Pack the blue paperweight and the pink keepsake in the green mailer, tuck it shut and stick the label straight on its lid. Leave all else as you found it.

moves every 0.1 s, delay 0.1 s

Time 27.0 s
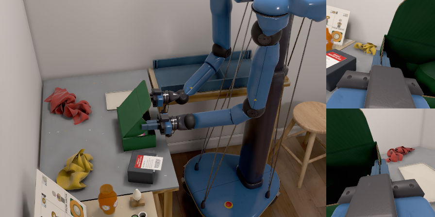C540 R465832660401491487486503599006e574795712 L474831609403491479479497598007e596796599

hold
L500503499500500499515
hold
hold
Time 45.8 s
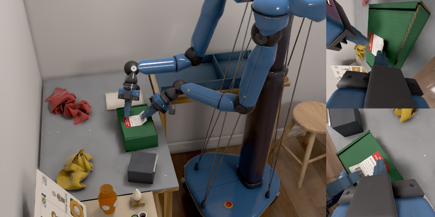C540 R455839633488579440402500520000e538792694 L475841636425564482562577515000e587795605

R501500500
hold
R500500499
R500500499
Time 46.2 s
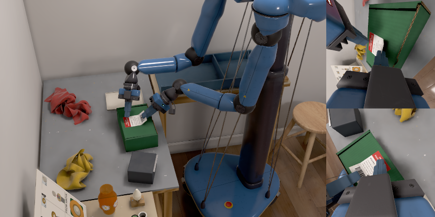C540 R455839633488579440402500520000e538792694 L475841636425564482562577515000e587795605

hold
hold
R500505500
R500510500
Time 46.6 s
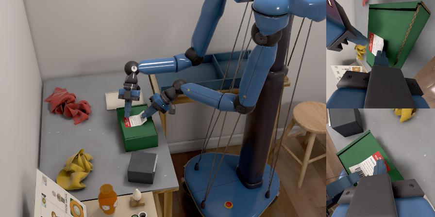C540 R455839633488579440402500520000e538792694 L475841636425564482562577515000e587795605

R501511500
R500510500 L500500500500500500514
R500507500
hold
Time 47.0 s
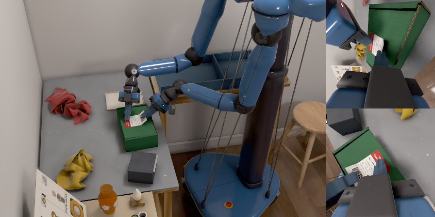C540 R455843633488579439402500520000e538792694 L475841636425564482562577515000e587795605

hold
hold
hold
L500500500
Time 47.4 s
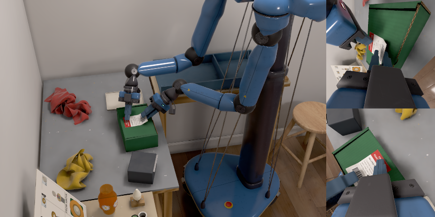C540 R455843633488579439402500520000e538792694 L475841636425564482562577515014e587795605

hold
L500499500
L505495501
L511490503
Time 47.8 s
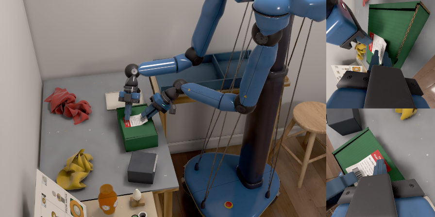C540 R455843633488578439402500520000e538792694 L476840636425564482562577515014e587795605

L513489504
R500503501 L509490502
R500496503 L491499498
R499487508500500500540 L474509494
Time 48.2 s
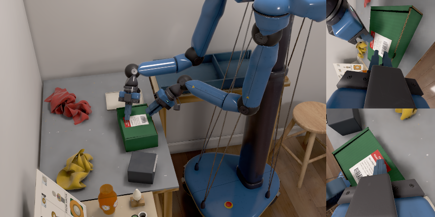C540 R455843633488579439402500520000e538792694 L480836637425564483562577515014e591796603

R498479517500500500540 L478517495
R499476525500500500540 L492521498
R500477532500500500540 L499513500
R501480536500500500540 L501504500
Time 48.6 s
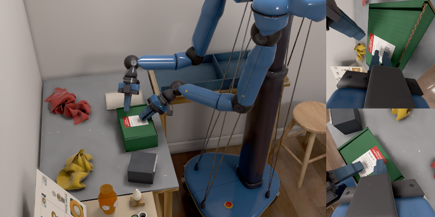C540 R455834642488579439402500520006e539793696 L472843635425564482562577515013e585795605

R500482538500500500537 L497496499
R499483537 L491488497
R499485532 L480488496500500499500
R500488524 L476496494
